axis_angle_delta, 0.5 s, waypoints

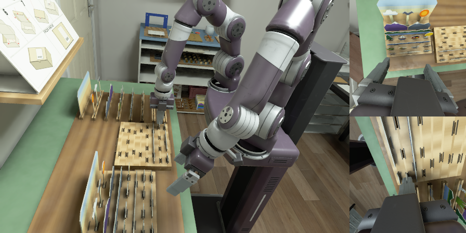R 328 -84 73, 0 0 -100, 100 2 0, 1. L 302 318 205, 44 -11 -89, -24 -97 0, 94. Base. Camera 399 721 675, -13 -80 -58, -99 7 13

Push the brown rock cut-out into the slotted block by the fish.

right position: 0.0 0.0 -2.2; rotation: 0.91 0.37 0.16 0.6; gripper: 0.0
left position: 0.0 0.0 0.0
base: 0.0 0.0 0.0
